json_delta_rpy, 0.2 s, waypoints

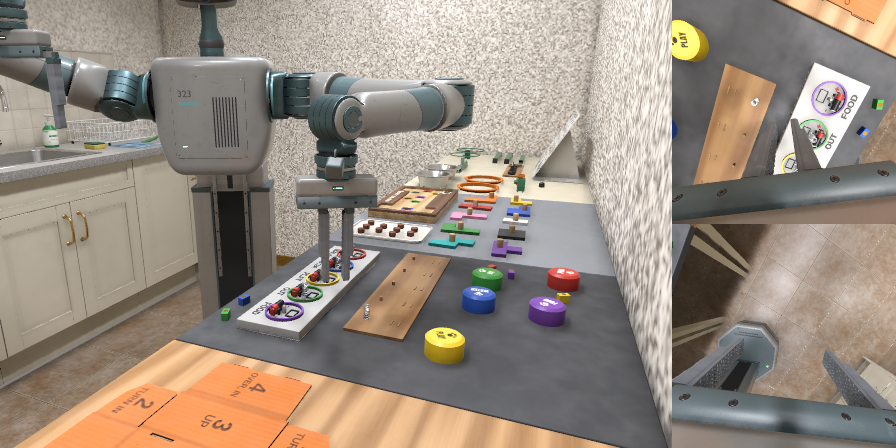R 441 -279 316, 0 0 -100, 0 -100 0, 128. L 622 320 76, 0 -1 -100, 13 -99 1, 23. Base. Camera 1416 322 387, -96 0 -27, 0 100 0

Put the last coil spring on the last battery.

{"right": {"position": {"x": -0.2, "y": 0.2, "z": 0.1}}, "left": {"position": {"x": 32.8, "y": 49.9, "z": -10.6}, "rotation": {"roll": 0.9, "pitch": -0.1, "yaw": -0.1}}, "base": {"forward": -0.1, "left": 0.2, "turn_left": 0.0}}
